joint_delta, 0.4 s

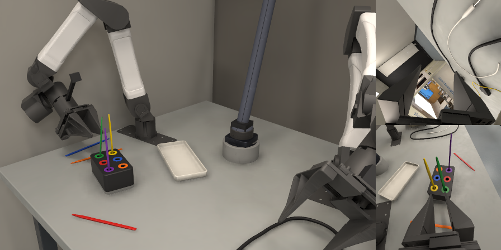R joints -34 11 127 75 42 45, 276 -268 100, 11 81 -57, 99 -8 7, 27. L joints -20 -28 145 12 60 21, 359 303 115, 80 -24 -54, -15 81 -57, 75. Camera 816 430 482, -74 -55 -39, -60 80 0

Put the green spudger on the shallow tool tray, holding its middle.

R555502510448459557500
